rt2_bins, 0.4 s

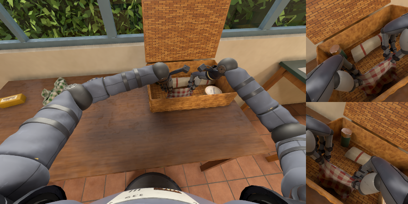R 599 -213 115, -16 25 -95, 96 25 -9, 0, tips 14 38 124, 21 51 126, 4 53 125, -12 46 121, -27 69 109. L 587 -100 115, -9 -29 -95, -100 2 9, 0, tips 14 -37 125, 21 -51 126, 4 -54 125, -12 -47 121, -27 -49 109. Base. Head 0 52. Camera 125 0 595, 62 0 -79, 0 -100 0

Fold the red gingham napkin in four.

0 141 129 113 127 135 128 255 128 128 128 128 128 128 128 128 128 128 128 128 128 128 128 141 130 113 128 135 128 255 128 128 128 128 128 128 128 128 128 128 128 128 128 128 128 128 128 128 128 128
